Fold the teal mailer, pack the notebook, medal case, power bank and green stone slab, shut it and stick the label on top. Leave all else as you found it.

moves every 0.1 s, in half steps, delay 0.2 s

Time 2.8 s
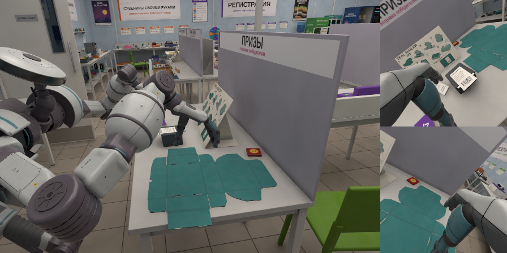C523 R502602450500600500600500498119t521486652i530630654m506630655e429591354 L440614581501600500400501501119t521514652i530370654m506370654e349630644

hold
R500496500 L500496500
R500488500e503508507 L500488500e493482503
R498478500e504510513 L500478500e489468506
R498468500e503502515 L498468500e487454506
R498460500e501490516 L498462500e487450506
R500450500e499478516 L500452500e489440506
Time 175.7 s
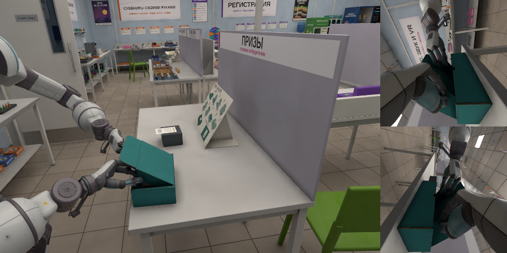C523 R448629435590536524488469594001t521548652i529571654m506567653e339608303 L445626480593536497491531595001t522454652i529431655m506435653e318591591

R500496498t501496500i500505500m500505500 L503498505500502502500t500505500i500494500m500494500
R498496498502502500500t501488501i500509500m500511501 L504496503500502502500t500511500i500490500m500487500
R495486493500502502500t501484501i500511500m500514501 L498486508500502502500t500515500i500488500m500485501
R487472485497502506500t500485501i500512500m500514501 L487472514501502504500t500513501i500488501m500486502
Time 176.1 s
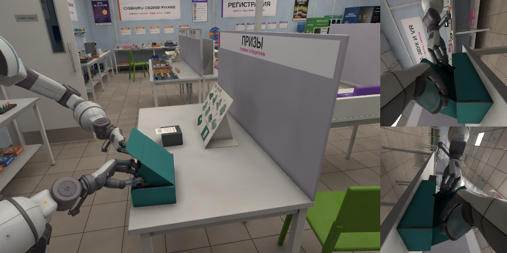C523 R448628434590537523489469594008t521544651i529575654m506572653e339608303 L446625481593537495492532595009t521458652i529427654m506430653e319590592

R476450479493500505500t500488501i500511501m500512501 L472450519505502507500t500511501i500489501m500488501
R460436476491498506500t500489501i500511501m500512501 L458434518509504508500t500510500i500489500m500489500
R458450465494498511500t500489500i500511500m500511500 L455428530511504508500t500511500i500489500m500489500
R465490448501500516500t500489500i500511500m500511500 L463428554509502506500t500511500i500489500m500489500
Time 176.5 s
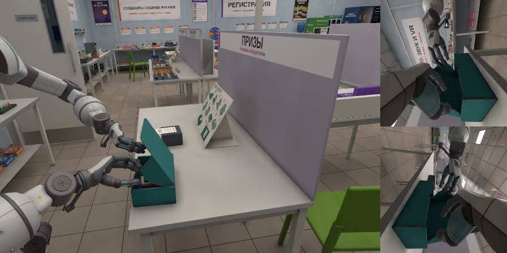C523 R444621431589540521491471595043t521526653i529590655m506589654e342598296 L442618484592540495493530595043t521474653i529411655m506411654e320575599

R479538431510502524500t500488500i500511500m500511500 L482430580505502505500t500512500i500489500m500489500
R489568420520506532500t500488500i500510500m500511500 L500432596t500511500i500489500m500489500
R498570416525508538500t500489500i500510500m500511500 L519432591500498502500t500511500i500490500m500489500
R500556418528510542500t500489500i500510500m500510500 L530432573497494506500t500510500i500491500m500491500
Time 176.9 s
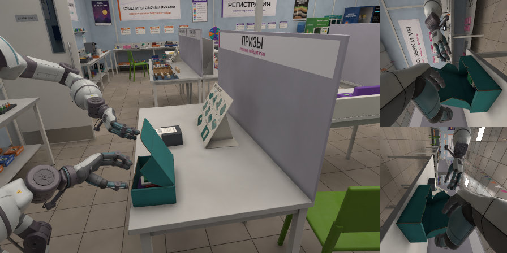C523 R438620422584549521494469595068t521514653i529603655m506602655e338588288 L436606493590543496493525597068t521486653i530399655m506399654e315559606

R502534425530512543500t500489500i500511500m500510500 L538428554495490507500t500505500e496440511
R503518442527510540500t500489500i500511500m500511500 L541436528492486511500e515456507
R504506460522508533500t500490499i500510499m500511499 L538448505489482514500m500499500e533474500
R508494471517508528500t500491499m500511500 L537452489489480516500e545484497
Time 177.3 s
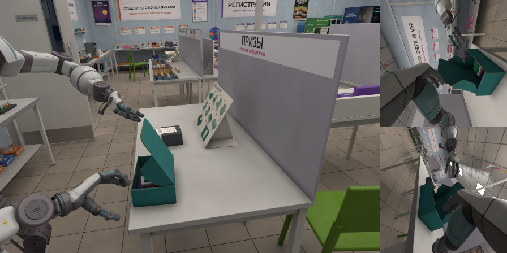C523 R437633405567568529514450585101t521497653i529619655m506618655e329577280 L442590510588547498488527596092t521499653i530386655m506387654e310543610

R507494473517508528500i500506499m500507500 L537452487489480516500e546492495
R514490472524508535500 L545450470486476520500
R524480470532510545500 L560442443481468525500
R536474474534512547500 L564444425480466527500
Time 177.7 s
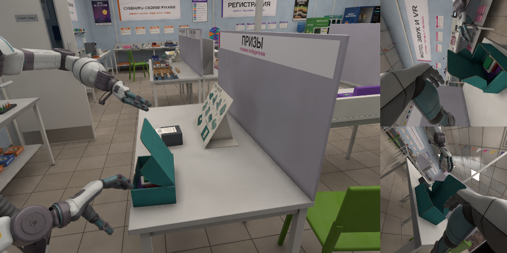C523 R437632399554576536529443577119t521486652i530629654m506630655e333568277 L449581508582557505472532591092t521499653i530386655m506386654e321541609

R538482483530510543500e552444494 L555460427484472521500
R534486492525508538500e545464501 L543474435486478518500
R529484498524508533500 L536478440487480516500
R531486500522508533500 L534480439489480514500
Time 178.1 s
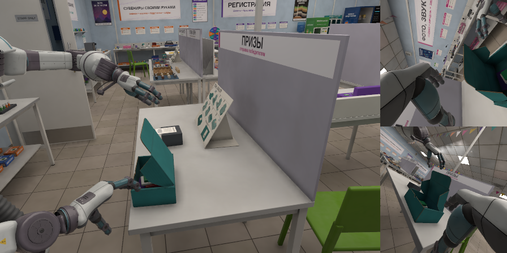C523 R442629395535580549550440563119t521486652i530630653m506630655e341557275 L459572497571570513451536579092t521499653i530386655m506386654e340542604

R534494503522508531500e539492508 L534486439489480514500e592506449
R540494504522508533500e537500511 L535488438489480514500e590502446
R543498510525508538500e540510516 L541494428486476518500e599504434
R551500518532510547500e549520522 L550494410481470525500e618508407
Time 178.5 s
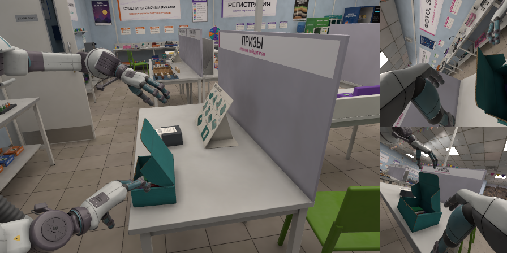C523 R448626396520578560566445550119t521486652i530630653m506630655e349553276 L465569485561578515436536569092t521499653i530386655m506386654e359544594

R559508530538514554500 L555502395478462530500e631510383
R562518539541514559500 L557514387475456536500e626514368
R555526550541514559500 L551530388472452537500e610522365
R549532561539514559500 L537542393470450539500e589530369
